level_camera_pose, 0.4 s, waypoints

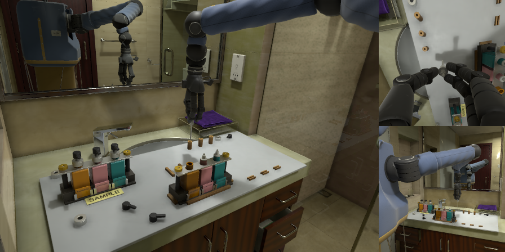R 30 335 966, 0 100 2, 38 2 -93, 13, tips 0 -19 177, 15 18 178, -15 16 179. Base. Camera 1348, 2 37 93, 100 -6 0
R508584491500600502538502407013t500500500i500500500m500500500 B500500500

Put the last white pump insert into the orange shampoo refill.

R507576455500600500530500405000t500505498i500497499m500496499
